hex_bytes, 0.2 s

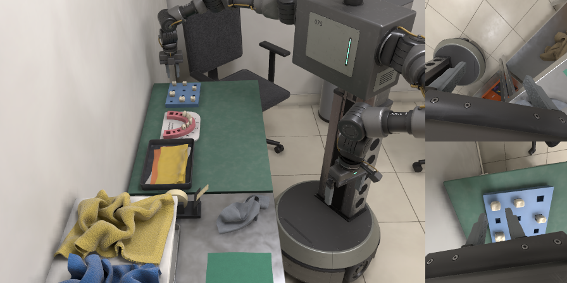R -241 1012 1790, 0 100 0, 100 0 7, 34. L 361 947 894, 0 100 1, -89 0 -45, 108. Base. Camera 1096, -3 63 78, 100 5 0

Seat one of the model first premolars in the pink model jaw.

8177F88457FE8008F9AFE800800800800800800055800800800
